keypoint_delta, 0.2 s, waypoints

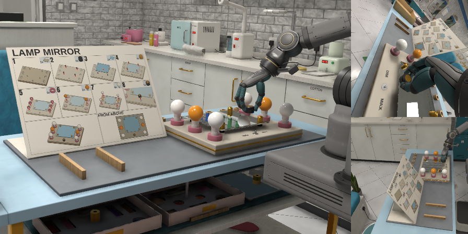R 230 277 1270, 0 100 0, -100 0 -9, 20, tips 13 23 104, 21 56 105, 5 55 105. Base. Camera 1234, 1 24 97, 100 -4 0

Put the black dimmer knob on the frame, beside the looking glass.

R519535487486499498515500501t501513497i498492498m500494498 B500500500
